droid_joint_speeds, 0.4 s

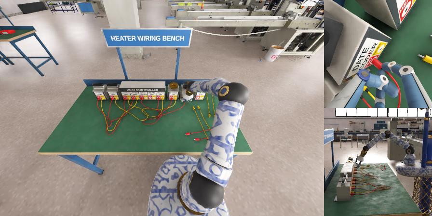R joints 28 50 34 87 -53 27 -148, 709 -54 53, 49 -2 -87, -87 -2 -49, 24, tips 0 27 99, 7 14 145, -10 14 146. Torso joints 540. Base. Head 0 49. Camera 17 151 712, 66 0 -75, 0 -100 0

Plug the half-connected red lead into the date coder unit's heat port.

[0.00, -0.09, -0.07, 0.18, -0.05, -0.12, 0.11, 0.93, 0.000, 0.003, 0.005, -0.003, 0.003, -0.001, 0.000, 0.002, 0.000, 0.000, 0.001, 0.000, 0.000, 0.00, 0.00]
